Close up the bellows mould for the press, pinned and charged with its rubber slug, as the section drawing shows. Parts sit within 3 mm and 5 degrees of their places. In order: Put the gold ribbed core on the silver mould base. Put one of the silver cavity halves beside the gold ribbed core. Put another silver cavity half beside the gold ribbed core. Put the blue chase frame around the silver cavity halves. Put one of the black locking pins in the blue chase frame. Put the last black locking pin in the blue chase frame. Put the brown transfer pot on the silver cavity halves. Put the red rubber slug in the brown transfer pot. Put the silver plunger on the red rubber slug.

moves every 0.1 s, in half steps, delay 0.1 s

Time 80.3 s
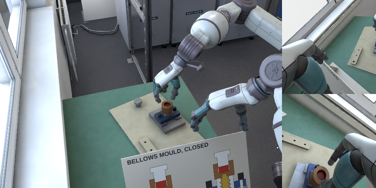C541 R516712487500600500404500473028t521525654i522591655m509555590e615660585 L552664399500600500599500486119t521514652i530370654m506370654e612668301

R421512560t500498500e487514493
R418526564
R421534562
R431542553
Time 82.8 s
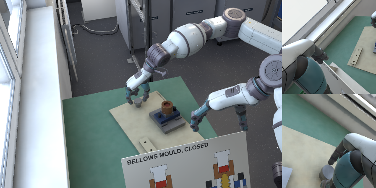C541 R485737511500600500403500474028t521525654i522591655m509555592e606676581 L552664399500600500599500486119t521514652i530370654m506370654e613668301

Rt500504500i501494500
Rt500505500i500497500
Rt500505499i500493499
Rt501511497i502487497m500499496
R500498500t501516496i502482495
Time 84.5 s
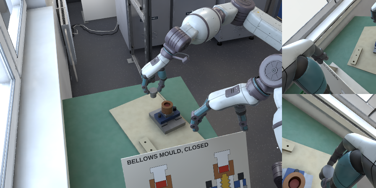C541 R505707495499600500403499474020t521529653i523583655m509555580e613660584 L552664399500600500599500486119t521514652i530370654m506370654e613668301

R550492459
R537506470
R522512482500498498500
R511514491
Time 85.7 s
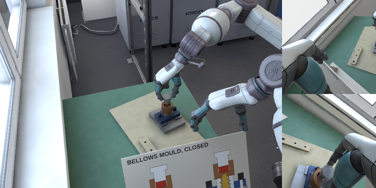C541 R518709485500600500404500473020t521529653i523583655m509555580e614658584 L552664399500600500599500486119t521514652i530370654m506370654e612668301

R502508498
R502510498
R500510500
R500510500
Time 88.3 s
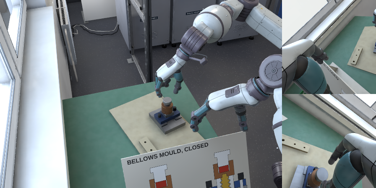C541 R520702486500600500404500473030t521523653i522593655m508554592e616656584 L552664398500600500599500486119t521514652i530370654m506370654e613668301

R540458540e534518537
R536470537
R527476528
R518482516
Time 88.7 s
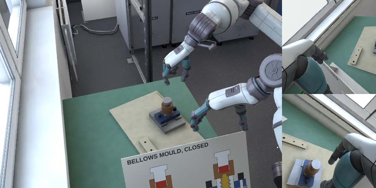C541 R529693495500600500404500473030t521523653i522593655m508554593e624657591 L552664399500600500599500486119t521514652i530370654m506370654e612668301

R513488511
R509494507
R503498506
R500498504
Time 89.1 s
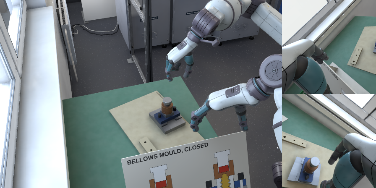C541 R531691497500600500404500473030t521523653i522593655m508554593e627657594 L552664399500600500599500486119t521514652i530370654m506370654e612668301

hold
hold
hold
hold
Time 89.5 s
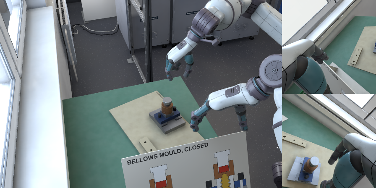C541 R531691497500600500404500473030t521523653i522593655m508554593e627657594 L552664399500600500599500486119t521514652i530370654m506370654e612668301

hold
hold
hold
hold
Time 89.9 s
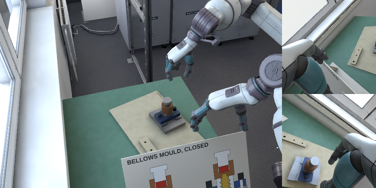C541 R531691497500600500404500473030t521523653i522593655m508554593e627657594 L552664399500600500599500486119t521514652i530370654m506370654e612668301

hold
hold
hold
hold
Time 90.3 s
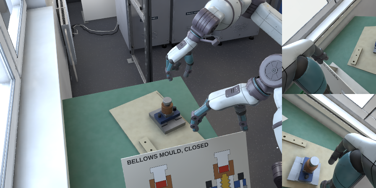C541 R531691497500600500404500473030t521523653i522593655m508554593e627657594 L552664399500600500599500486119t521514652i530370654m506370654e612668301

done
